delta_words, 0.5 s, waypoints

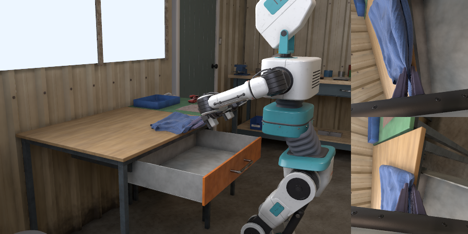R 197 486 2088, -69 58 43, 49 82 -30, 7. L 81 485 1901, -70 57 43, 48 82 -30, 9. Base. Camera 1303, 0 22 98, 100 0 0

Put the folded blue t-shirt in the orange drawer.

R right 73 down 11 near 96 tipnear 4 tipright 7 close 3 L right 73 down 12 near 97 tipnear 4 tipright 7 close 4 B500500500
